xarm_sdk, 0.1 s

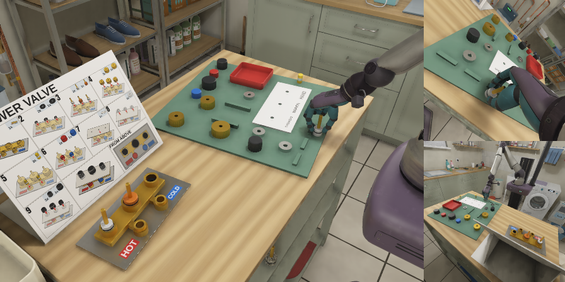R 373 -214 895, 0 0 -100, 98 18 0, 20, tips 15 29 125, 24 64 126, 6 64 125, -10 40 65, -21 39 59. Base. Camera 115 682 1577, 45 -62 -64, -81 -59 0
arm.set_servo_cartesian([373.4, -213.6, 895.4, -180.0, 0.1, 100.3])
arm.set_gripper_position(174)
arm.move_thumb(15.0, 29.0, 124.6)
arm.move_index(23.6, 63.5, 125.7)
arm.move_middle(6.4, 63.7, 125.4)
arm.move_ring(-9.8, 40.1, 65.2)
arm.move_little(-21.2, 39.5, 59.1)
base.move(0.0, 0.0, 0.0)

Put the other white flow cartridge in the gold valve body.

arm.set_servo_cartesian([374.7, -205.4, 923.8, -180.0, 0.1, 100.3])
arm.set_gripper_position(30)
arm.move_thumb(17.0, 49.0, 118.6)
arm.move_index(22.6, 55.5, 122.7)
arm.move_middle(5.4, 54.7, 121.4)
arm.move_ring(-9.8, 39.9, 62.6)
arm.move_little(-20.2, 39.5, 56.1)
base.move(-0.1, -0.1, 0.0)
